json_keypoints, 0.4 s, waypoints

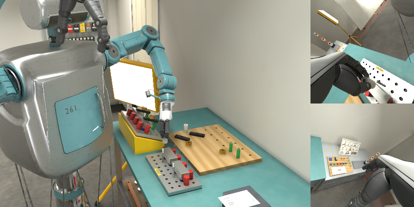R 453 -281 661, 0 0 -100, 100 0 0, 96, tips 15 -12 123, 21 106 124, 4 106 125. L 270 316 153, -1 1 -100, -55 83 1, 12, tips 15 -31 124, 24 -57 125, 6 -60 125. Base. Camera 896 -704 767, -51 78 -37, 84 54 -2
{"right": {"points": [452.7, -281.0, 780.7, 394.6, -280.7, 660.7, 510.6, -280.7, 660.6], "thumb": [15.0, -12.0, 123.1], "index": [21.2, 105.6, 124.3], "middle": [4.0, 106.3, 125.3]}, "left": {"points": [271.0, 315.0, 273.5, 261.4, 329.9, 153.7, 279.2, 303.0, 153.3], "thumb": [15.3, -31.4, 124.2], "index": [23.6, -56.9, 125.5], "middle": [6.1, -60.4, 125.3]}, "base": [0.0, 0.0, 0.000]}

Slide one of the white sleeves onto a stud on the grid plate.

{"right": {"points": [452.4, -280.7, 780.6, 394.3, -280.5, 660.6, 510.3, -280.4, 660.6]}, "left": {"points": [268.1, 303.1, 257.7, 261.5, 311.0, 137.8, 273.8, 295.2, 137.7], "thumb": [17.2, -50.1, 118.2], "index": [21.7, -48.1, 122.2], "middle": [5.7, -50.7, 121.3]}, "base": [0.1, 0.0, 0.000]}
